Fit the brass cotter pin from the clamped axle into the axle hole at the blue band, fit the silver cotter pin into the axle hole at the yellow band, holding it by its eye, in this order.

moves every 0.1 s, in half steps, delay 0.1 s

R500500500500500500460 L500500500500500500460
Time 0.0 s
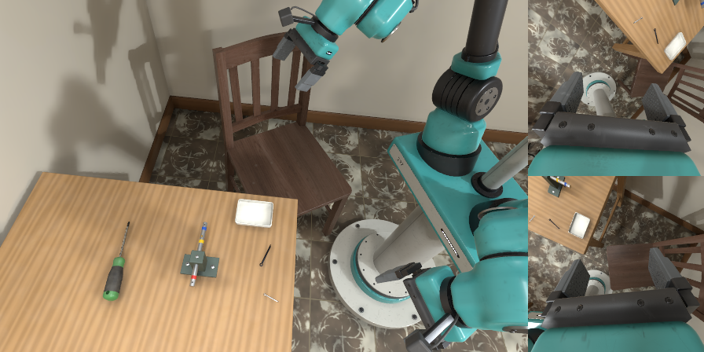C556 R519626406448583482453489588094 L562647283462592513462472588094

R494506492500498503460 L492500506497502500460
R483514480498494504460 L480500517492504499460
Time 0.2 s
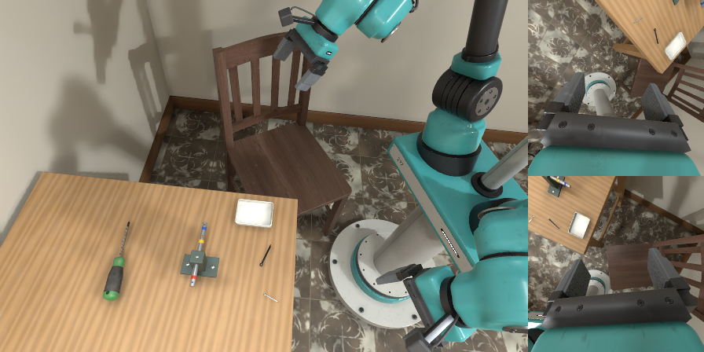C556 R519626405448583482453489588087 L562647283462592513462472588084

R469524465498488507460 L464498532485506496460
R459534451496482508460 L447496546479508498463
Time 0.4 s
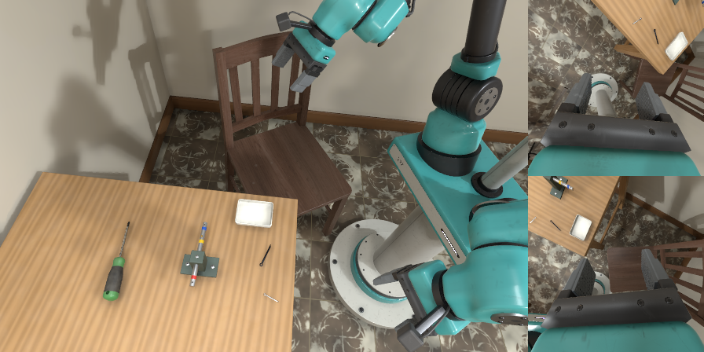C556 R516628403447582480450489586069 L559647285463592510463476590066

R450544440493478508466 L437498556475508503500
R443546433489476508500 L429496562473506507500
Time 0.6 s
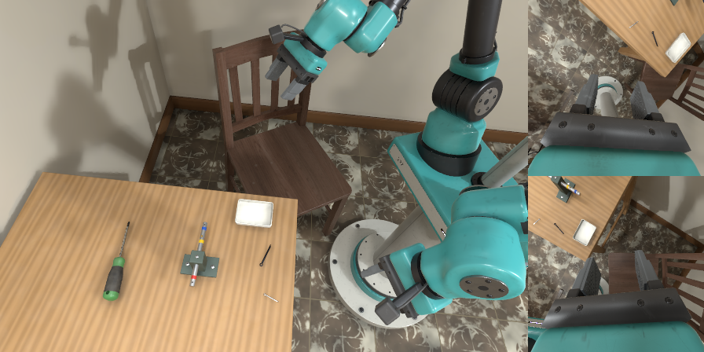C556 R511632397446580475445489583051 L553647291464593503466484593048

R443548430488474507500 L426496565476506511500
R450544435486474505500 L430494560478504514500
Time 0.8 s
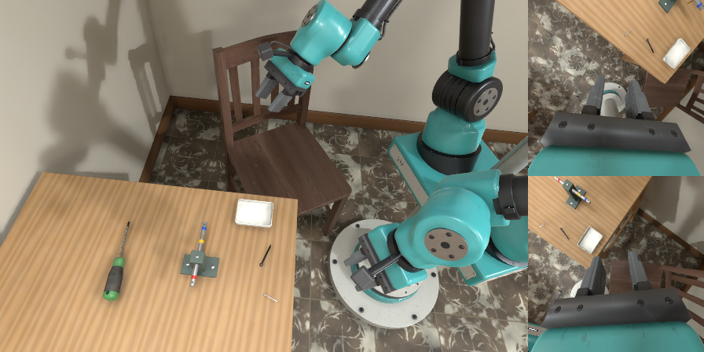C556 R505637389446577466438490578033 L545646298461592494469493595034

R448544436484474502500 L430494560481502519500
R446546433484472499500 L426494565483502525500
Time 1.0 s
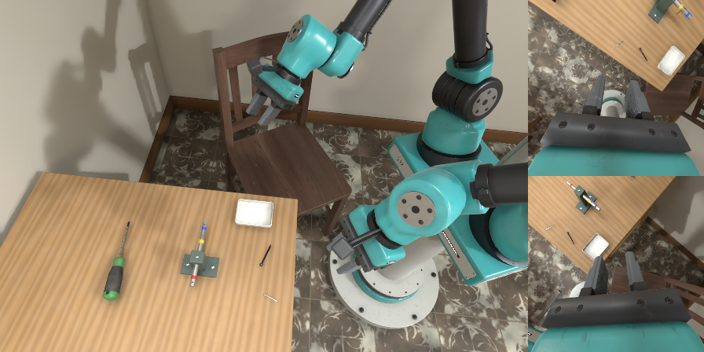C556 R500642382449575458430493571030 L538646304456589487470499595034

R442550428486468498500 L423494567487504527500
R443548430488466497500 L429494562492504526500
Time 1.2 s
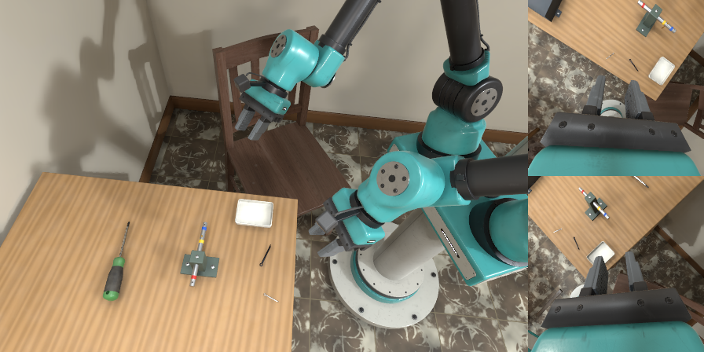C556 R493648374454572449423497564030 L530645312448584482471502596034

R442552428489464496500 L436494555495504526500
R444552427492464496500 L449496542498504521500
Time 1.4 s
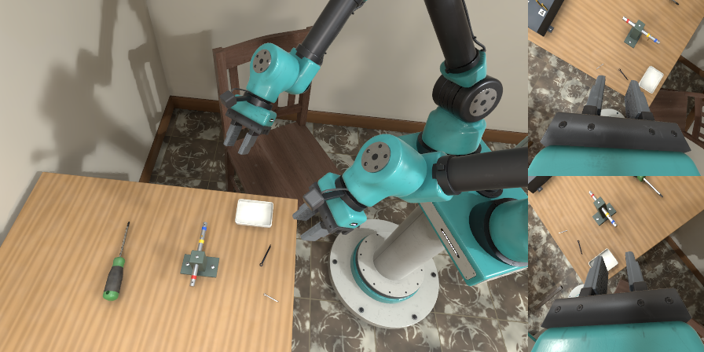C556 R487653367463571440415500553030 L522645319440578480472502596034

R444550432496464495500 L469496528501502514500
R443552430500464497500 L484498512
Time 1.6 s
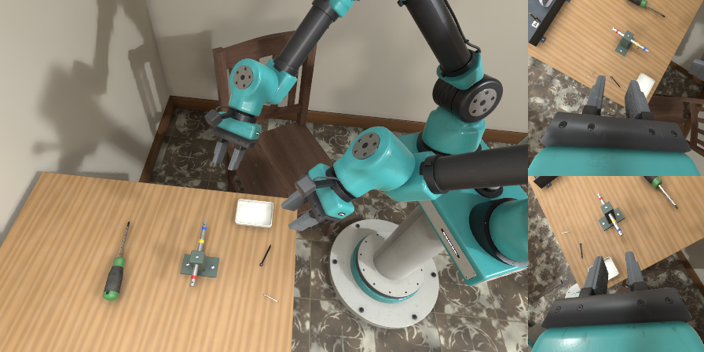C556 R481659359472570435409503542030 L517644323435573481473501596034

R447550435504466499500
R448552436510468500500 L499500498501502502500
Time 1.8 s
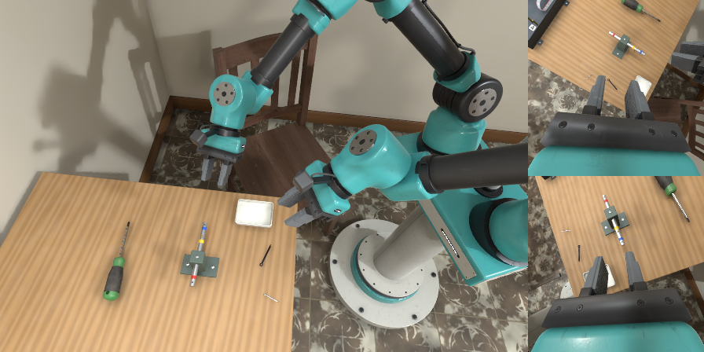C556 R475664352482571432404503529030 L516644324434572481473500596034

R454546447514474502500
R463536460512482503500 L499500498500500500500
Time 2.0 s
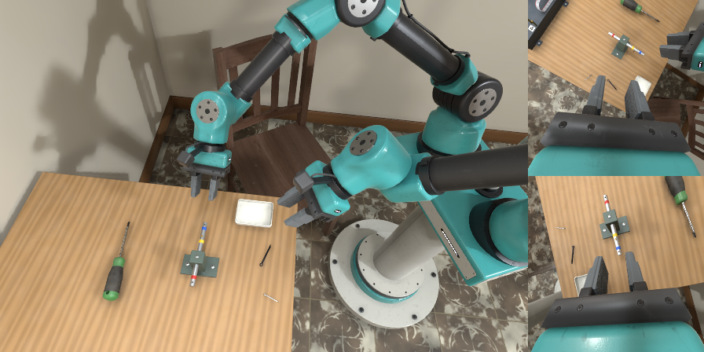C556 R470670345489575434402502518030 L516644324433572481473500596034

R475522473510488503500 L500500500
R488510487
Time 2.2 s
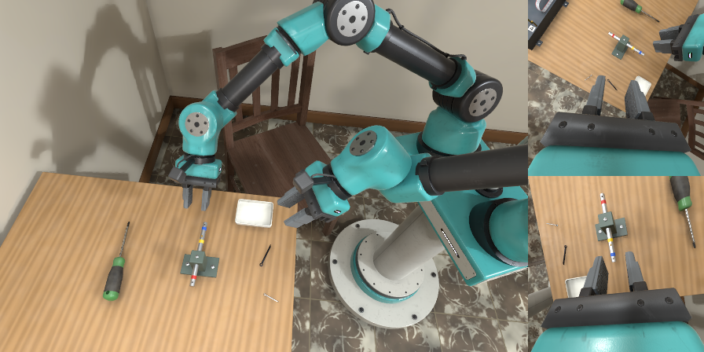C556 R466673341493577437401500512030 L516644324433572481473500596034

hold
hold
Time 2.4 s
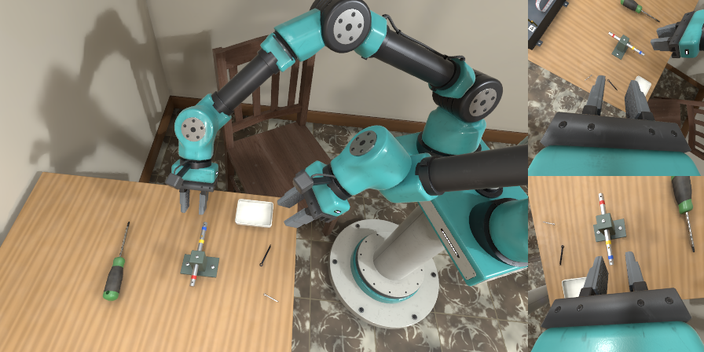C556 R465674340493578438401500511030 L516644324433572481473500596034

hold
R504510489500500500490
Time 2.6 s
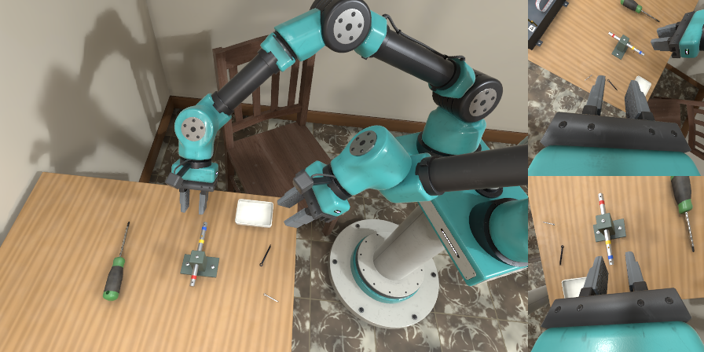C556 R465674340493578438401500511030 L516644324433572481473500596034

R509522476
R514534462
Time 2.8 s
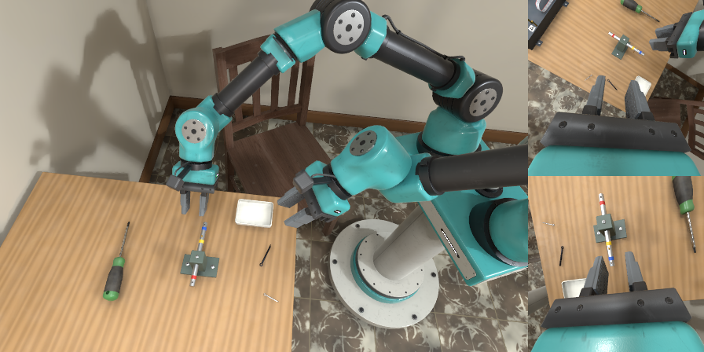C556 R466675339493578438401500511025 L516644324433572481473500596034

R515542456
R515542459500498500500
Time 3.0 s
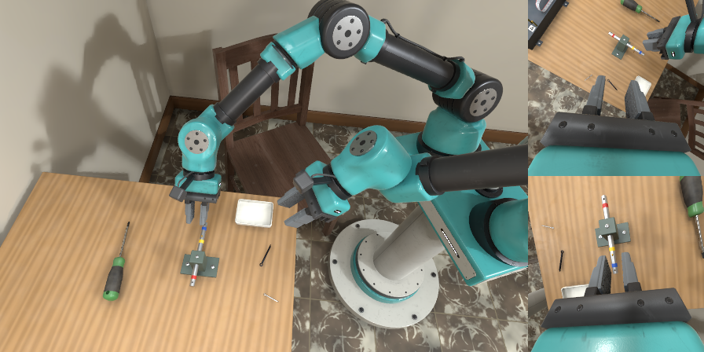C556 R467680334493578438401500511020 L516644324433572481473500596034

R509538466
R502528479
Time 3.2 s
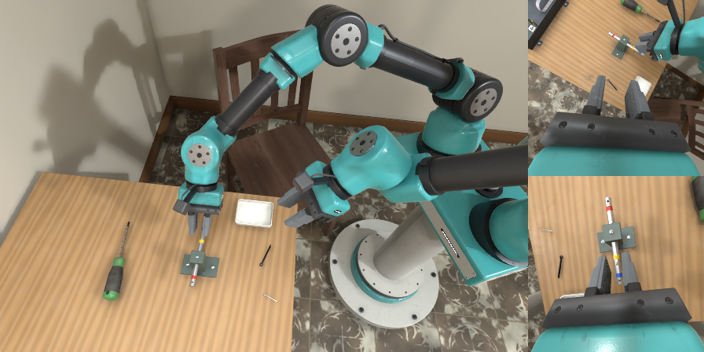C556 R469684330494578438400500510020 L516644324433572481473500596034

R499518488
hold
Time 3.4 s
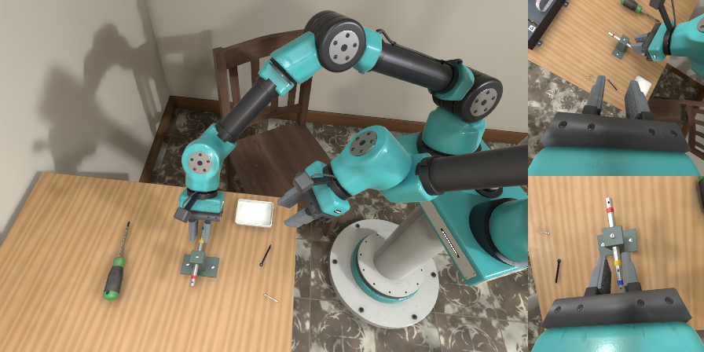C556 R469687328494578438400500510020 L516644324433572481473500596034

R502502499
hold
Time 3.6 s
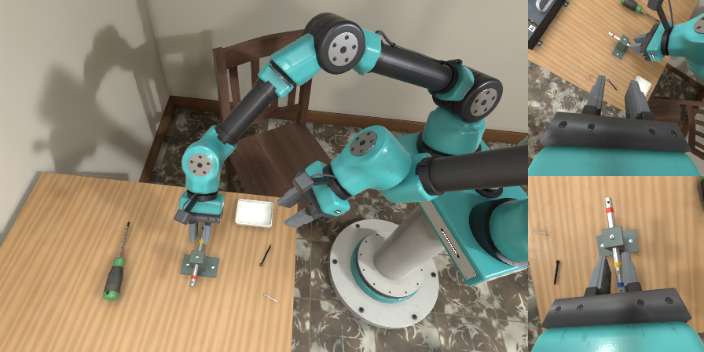C556 R469687328494578438400500510020 L516644324433572481473500596034

R500500500
R500500500500500500480
R500500500
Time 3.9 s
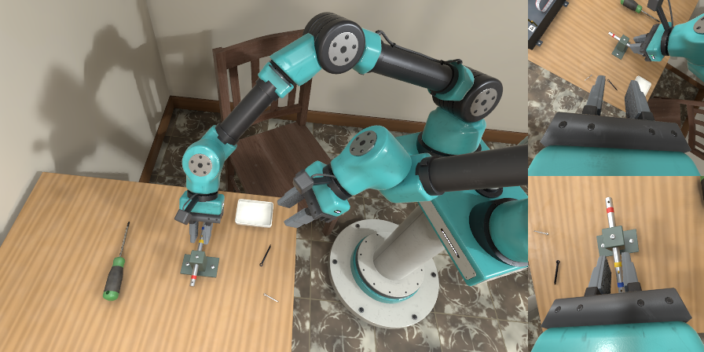C556 R469688328494578438400500510020 L516644324433572481473500596034

hold
hold
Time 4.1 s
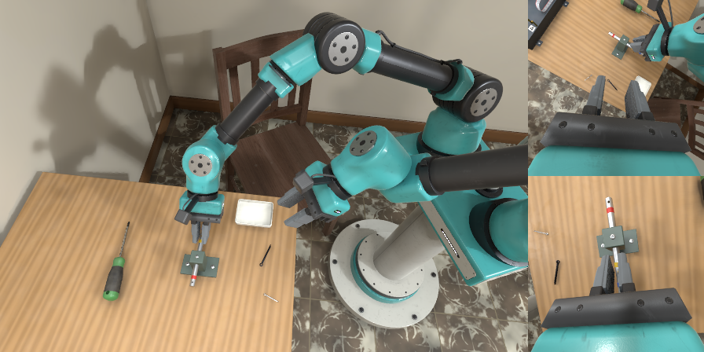C556 R469688328494578438400500510006 L516644324433572481473500596034

hold
hold
